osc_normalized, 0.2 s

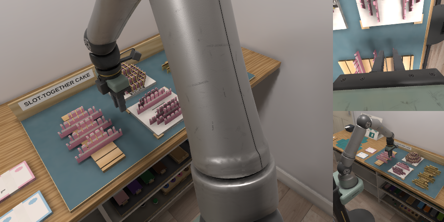R 525 -63 127, 0 0 -100, -100 -2 0, 20. Base. Camera -3 138 600, 59 -42 -69, -64 -77 -8

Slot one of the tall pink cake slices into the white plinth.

[-0.053, 0.325, -0.009, 0.000, 0.000, 0.000, 0.64, 0.000, 0.000, 0.000]
